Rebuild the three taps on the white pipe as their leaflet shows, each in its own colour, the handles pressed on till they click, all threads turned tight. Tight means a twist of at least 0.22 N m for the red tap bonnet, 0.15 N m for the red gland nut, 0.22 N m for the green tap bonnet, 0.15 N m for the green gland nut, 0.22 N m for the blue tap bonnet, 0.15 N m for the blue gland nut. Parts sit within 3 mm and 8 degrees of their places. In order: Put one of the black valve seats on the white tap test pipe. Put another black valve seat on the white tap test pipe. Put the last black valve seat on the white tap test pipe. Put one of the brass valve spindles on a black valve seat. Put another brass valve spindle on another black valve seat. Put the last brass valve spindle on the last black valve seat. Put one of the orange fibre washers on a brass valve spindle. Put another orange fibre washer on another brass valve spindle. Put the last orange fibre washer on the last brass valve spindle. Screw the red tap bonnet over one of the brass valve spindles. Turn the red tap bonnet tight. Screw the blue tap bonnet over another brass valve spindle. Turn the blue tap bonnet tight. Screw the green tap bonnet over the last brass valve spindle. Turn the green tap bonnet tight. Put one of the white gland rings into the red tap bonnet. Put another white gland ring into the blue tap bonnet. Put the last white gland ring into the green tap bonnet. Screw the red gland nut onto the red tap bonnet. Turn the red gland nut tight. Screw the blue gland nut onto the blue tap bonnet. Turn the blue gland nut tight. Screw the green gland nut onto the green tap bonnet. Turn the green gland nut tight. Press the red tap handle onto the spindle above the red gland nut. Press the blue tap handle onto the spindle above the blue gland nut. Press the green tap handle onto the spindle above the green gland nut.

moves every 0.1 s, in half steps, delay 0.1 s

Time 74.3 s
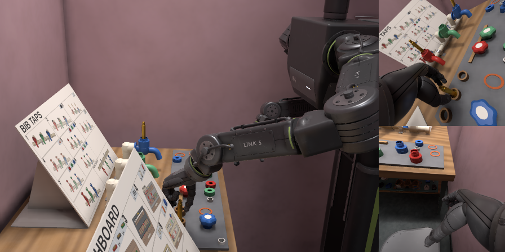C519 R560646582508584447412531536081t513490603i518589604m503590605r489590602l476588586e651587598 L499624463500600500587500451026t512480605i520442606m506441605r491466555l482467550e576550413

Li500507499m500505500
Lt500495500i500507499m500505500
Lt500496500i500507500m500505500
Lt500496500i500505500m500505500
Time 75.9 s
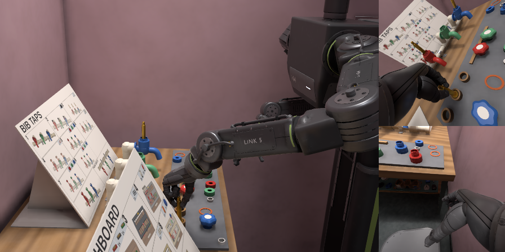C519 R560646582508584447412531536081t513490603i518589604m503590605r489590602l476588586e651587598 L499621463500600500587500451004t512470605i521455606m505452605r491466551l482466546e577549413

L502466502t502488496m500506497r500500498
Li498507497
Lt502487496r500499498l500500498
hold
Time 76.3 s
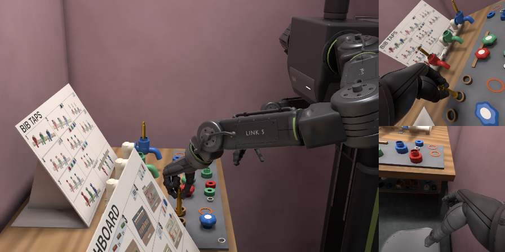C519 R560646582508584447412531536081t513490603i518589604m503590605r489590602l476588586e651587598 L499615463500600500587500451003t512470605i521455606m505452605r492466549l482466545e578547412

hold
L494488511500498500500
L487476525500496500500
L474460546500492500500r500499499l500499500
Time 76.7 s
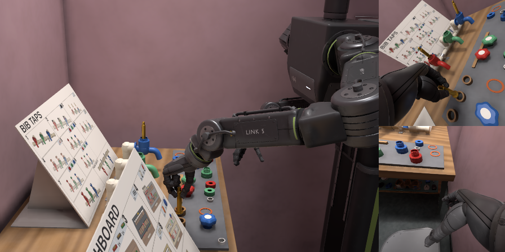C519 R560646582508584447412531536081t513490603i518589604m503590605r489590602l476588586e651587598 L499615463500600500587500451003t512470605i521455605m506452605r492465548l482466543e578547412

L462446567500486498500
L453434583500482498500
L447430594500480498500e419492543
L443430601500480500500e411486553
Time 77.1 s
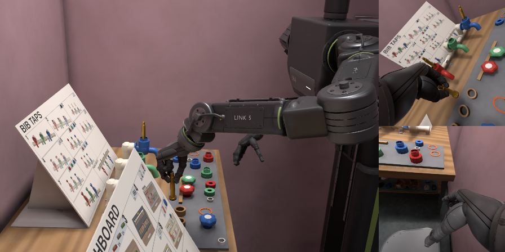C519 R560646582508584447412531536081t513490603i518589604m503590605r489590602l476588586e651587598 L494608472501600500590499457003t512470605i521455605m506452605r492464547l482465543e571547415

L441434604500480500500
L440438606500480500500
L440444608500480500500
L440452608500480500500
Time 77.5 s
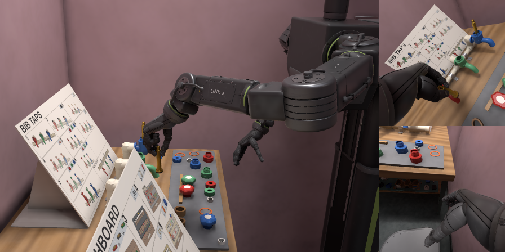C519 R560646582508584447412531536081t513490603i518589604m503590605r489590602l476588586e651587598 L484597488502600501595498468003t512470605i521455605m506452605r492464547l482465543e556545425

L441462605500480502500
L448476596500482502500e432494589
L455492580500486502500t503487495r500499500e445494580
L467504560500490500500
